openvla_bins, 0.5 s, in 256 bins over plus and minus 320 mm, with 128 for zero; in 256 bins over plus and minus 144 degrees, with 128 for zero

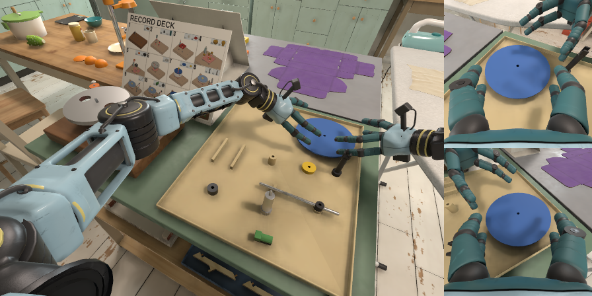R 371 -34 608, -51 -15 85, 81 -42 41, 112, tips 19 -65 132, 19 65 131, -19 65 132, -19 -65 131. L 249 -78 651, 87 35 36, 0 72 -70, 112, tips 19 65 131, 19 -65 131, -19 -65 131, -19 65 131. Base. Camera 492, 0 -70 -72

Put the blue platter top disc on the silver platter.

128 133 133 128 128 128 255 128 128 128 128 128 128 128 128 128 128 128 128 128 133 133 128 128 128 255 128 128 128 128 128 128 128 128 128 128 128 128 128 128 128
